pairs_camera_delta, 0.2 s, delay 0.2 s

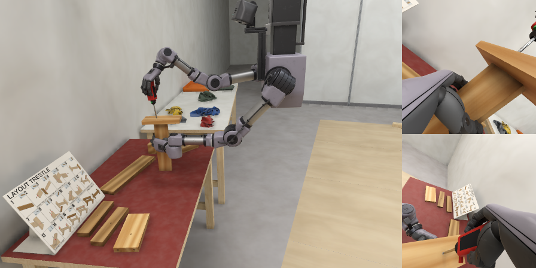R -268 -229 1583, 3 93 38, -70 29 -66, 33, tips -3 21 121, 22 65 123, 5 73 124, -14 79 122, -32 67 109. L -230 21 1684, 7 -30 95, 100 -2 -8, 73, tips 15 -5 124, 25 -93 125, 5 -93 125, -15 -93 122, -38 -95 107. Base. Camera 801, -6 -94 -34

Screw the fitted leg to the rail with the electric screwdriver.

R: position x=+4 y=+5 z=+3 rotation rx=-0.1 ry=+1.4 rz=-0.9 grip=-15 thumb thumb_x=+23 thumb_y=+47 thumb_z=-18 index index_x=-1 index_y=-19 index_z=-7 middle middle_x=+0 middle_y=-15 middle_z=-4 ring ring_x=+0 ring_y=-8 ring_z=-1 little little_x=+0 little_y=+0 little_z=+0 | L: position x=+0 y=+0 z=+0 rotation rx=-0.1 ry=-0.9 rz=-0.1 grip=-15 thumb thumb_x=+5 thumb_y=-54 thumb_z=-15 index index_x=+0 index_y=+30 index_z=-2 middle middle_x=+1 middle_y=+14 middle_z=-2 ring ring_x=-1 ring_y=+7 ring_z=+0 little little_x=-12 little_y=+0 little_z=-2 | base forward=+0 left=+0 turn_left=+0.0
